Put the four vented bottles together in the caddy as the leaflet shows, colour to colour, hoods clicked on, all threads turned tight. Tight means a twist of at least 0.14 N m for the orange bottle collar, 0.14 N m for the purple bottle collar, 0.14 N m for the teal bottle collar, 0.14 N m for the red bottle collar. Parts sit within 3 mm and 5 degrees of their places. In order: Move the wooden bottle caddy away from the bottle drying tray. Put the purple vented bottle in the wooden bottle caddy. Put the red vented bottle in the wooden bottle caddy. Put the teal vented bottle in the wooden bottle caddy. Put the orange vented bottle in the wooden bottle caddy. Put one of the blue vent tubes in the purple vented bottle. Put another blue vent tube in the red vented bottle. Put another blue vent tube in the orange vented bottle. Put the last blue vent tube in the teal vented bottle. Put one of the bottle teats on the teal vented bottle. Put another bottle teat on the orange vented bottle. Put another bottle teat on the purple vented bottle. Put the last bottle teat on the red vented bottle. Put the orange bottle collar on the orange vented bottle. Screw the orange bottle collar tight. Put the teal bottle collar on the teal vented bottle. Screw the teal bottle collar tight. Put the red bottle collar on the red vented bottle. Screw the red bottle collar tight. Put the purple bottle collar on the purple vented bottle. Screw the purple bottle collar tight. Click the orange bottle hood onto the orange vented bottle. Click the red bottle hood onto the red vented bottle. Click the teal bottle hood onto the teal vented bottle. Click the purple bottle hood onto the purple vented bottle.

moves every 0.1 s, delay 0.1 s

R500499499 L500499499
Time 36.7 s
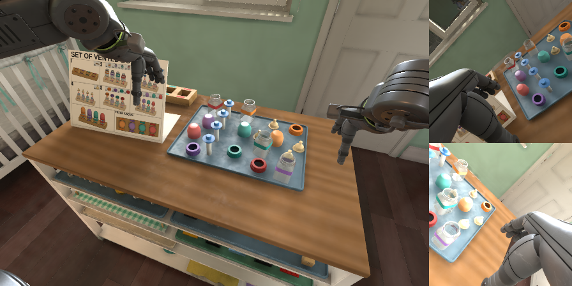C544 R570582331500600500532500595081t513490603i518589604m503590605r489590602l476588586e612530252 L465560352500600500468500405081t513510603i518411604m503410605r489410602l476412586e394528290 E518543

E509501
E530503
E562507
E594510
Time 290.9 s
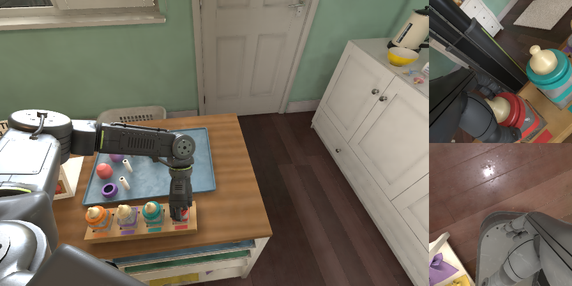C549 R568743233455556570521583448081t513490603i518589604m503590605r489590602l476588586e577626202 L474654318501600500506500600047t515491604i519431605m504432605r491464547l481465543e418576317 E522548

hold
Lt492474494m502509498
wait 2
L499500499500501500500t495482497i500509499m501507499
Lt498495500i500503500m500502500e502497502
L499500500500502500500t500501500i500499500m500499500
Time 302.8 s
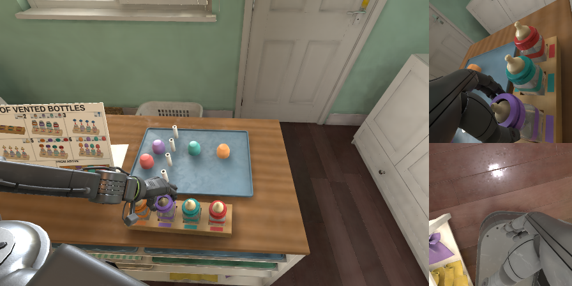C549 R568743233455556570521583448081t513490603i518589604m503590605r489590602l476588586e577626203 L463650319500600500420500439047t513491604i520432605m505431605r492465547l482465543e386562289 E522548

L500505499
L500505499
L500504499
L500503499
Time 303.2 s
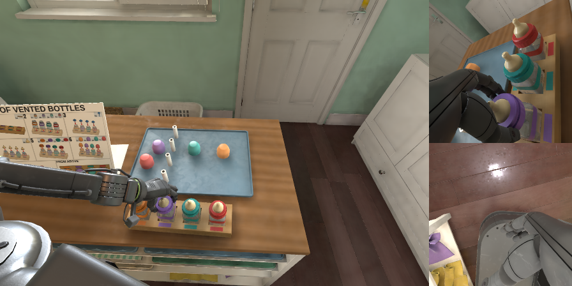C549 R568743233455556570521583448081t513490603i518589604m503590605r489590602l476588586e577626203 L463652319500600500420500439047t513491604i520432605m505431605r492465547l482465543e387563290 E522548

hold
hold
hold
L500502499500512501500
L499501501498527500500
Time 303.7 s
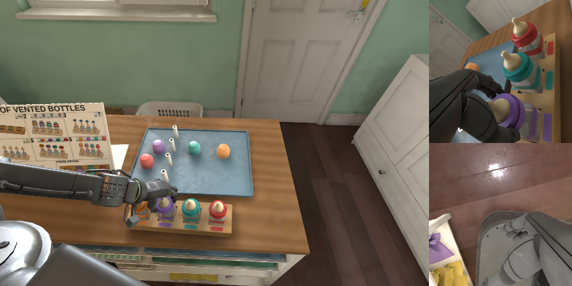C549 R568743234455556570521583448081t513490603i518589604m503590605r489590602l476588586e577626203 L463653320500600500420500440047t513491604i520432605m505432605r492465547l482465543e387563290 E522548

L494504507496537503500
L493504504491544503500
L500499497493561499500t501475495r500499500
L503499496501581495500
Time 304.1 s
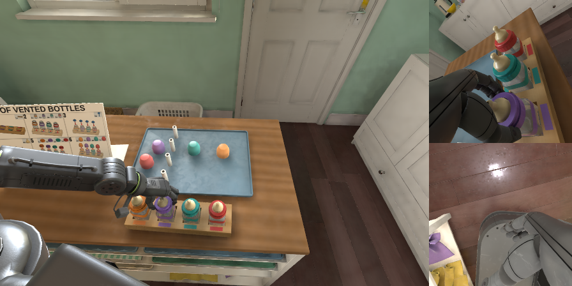C549 R568744234455555570521583448081t513490603i518589604m503590605r489590602l476588586e576627203 L461653321494600495403493478047t516489604i521430605m506430604r492465547l482465543e389562295 E522548

L504500497503586492500
L503501499502580493500
L503502499500573497500t502475495
L502502499499570499500
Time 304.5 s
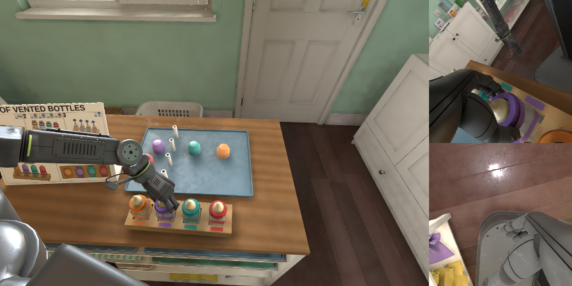C549 R569743233455556570521583448081t513490603i518589604m503590605r489590602l476588586e577626203 L462653319499600501424499565047t514491604i520431605m505431604r492464547l482465543e399566305 E522548

L502501499499569500500
L501501499499569501500
L501501499500569501500
L501501499500569501500
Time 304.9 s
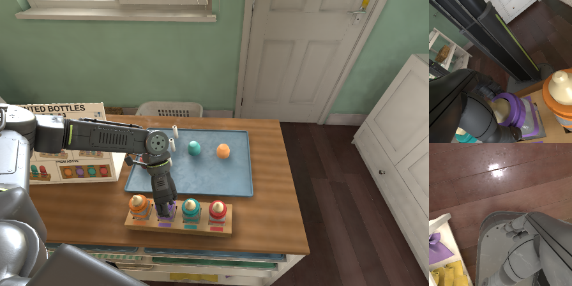C549 R568743233455556570521583448081t513490603i518589604m503590605r489590602l476588586e577626203 L462653319500600501494499600047t515491604i520431605m505432604r492464547l482465543e412569315 E522548

L500500499500557501500
L500500500499536501500
L500500500499517501500
hold
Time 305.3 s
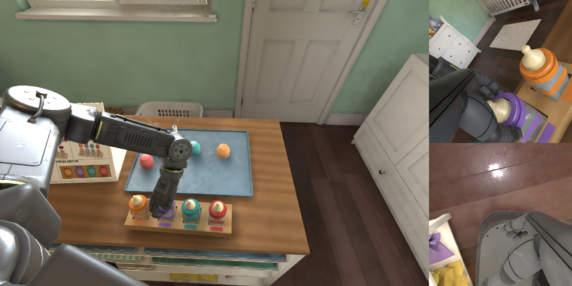C549 R568743233455556570521583448081t513490603i518589604m503590605r489590602l476588586e577626203 L462653319500600500550500587047t516491604i520431605m505432605r492464547l482465543e421565321 E522548

hold
hold
L500499499t500481497i499510499m500508498
L500499499500496500500t500493500i500503500m500503500e503495502
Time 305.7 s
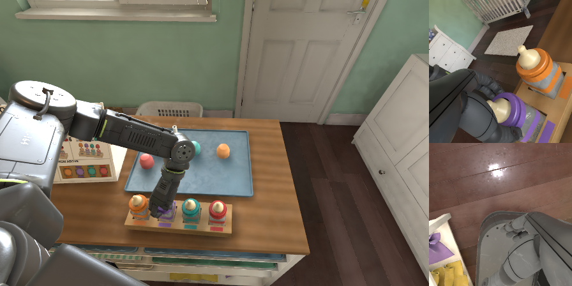C549 R568743233455556570521583448081t513490603i518589604m503590605r489590602l476588586e577626203 L462653319500600500553500585047t516491604i520431605m505432605r492464547l482465543e422565321 E522548

L499499499500478500500t500501500i500499500m500499500e495490499
L499499499500456500500t500501500i500499500m500499500
L498499499500440500500t500501500i500498500m500498500
L498498500500433500500t500502500i500498500m500498500
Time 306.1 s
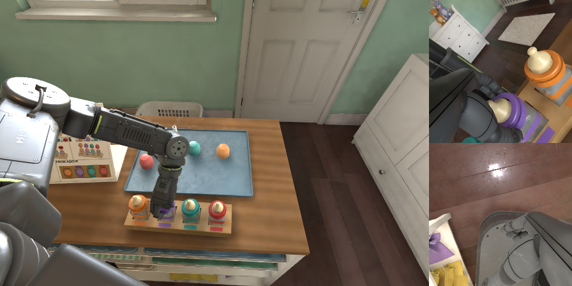C549 R568743233455556570521583448081t513490603i518589604m503590605r489590602l476588586e577626202 L462653319499600500516500599051t515494604i521430605m505430605r492464547l482465543e417563319 E522548

L498498500500431499500t501503500i500496500m500496500
L499498500500431499500i500498500m500498500e456498467
L499499499500431499500t500502500r500500501l500500501
L500499499500430499500t498500500r500501504l501502502
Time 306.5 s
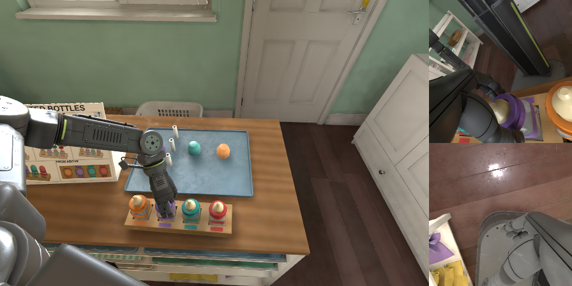C549 R568743233455556570521583448081t513490603i518589604m503590605r489590602l476588586e577627203 L462653319499600500440499580057t516496604i521427605m505427605r492464547l482465543e403563309 E522548

L499499499500430499500t497499500i499500500r500501503l500501504
L499499499501432499500r500501505l500501503
L499498499501441499500m500499500r500501504
L501498499501452499500t499499500r500501504l500500501
